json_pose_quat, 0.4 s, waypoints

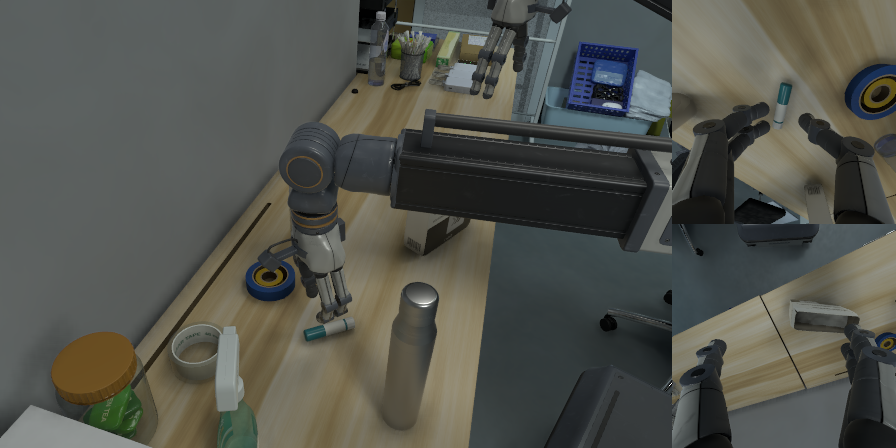R 588 18 304, 0 0 -100, 0 100 0, 126, tips 0 -75 146, 12 74 147, -12 74 147. L 624 455 78, -2 -6 -100, 94 -35 1, 32, tips 0 25 146, 12 -24 146, -12 -23 147. Camera 278 877 628, 48 -64 -60, -78 -62 3
{"right": {"position": [0.588, 0.018, 0.304], "rotation": [0.001, 0.000, -1.000, 0.001], "gripper": 0.126, "thumb": [0.000, -0.075, 0.146], "index": [0.012, 0.074, 0.147], "middle": [-0.012, 0.074, 0.147]}, "left": {"position": [0.624, 0.455, 0.078], "rotation": [0.020, 0.822, 0.569, -0.024], "gripper": 0.032, "thumb": [0.000, 0.025, 0.146], "index": [0.012, -0.024, 0.146], "middle": [-0.012, -0.023, 0.147]}}

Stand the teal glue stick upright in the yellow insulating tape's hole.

{"right": {"rotation": [0.000, 0.000, -1.000, 0.000]}, "left": {"position": [0.626, 0.456, 0.018], "rotation": [0.035, 0.864, 0.500, -0.054], "thumb": [0.000, 0.026, 0.146]}}
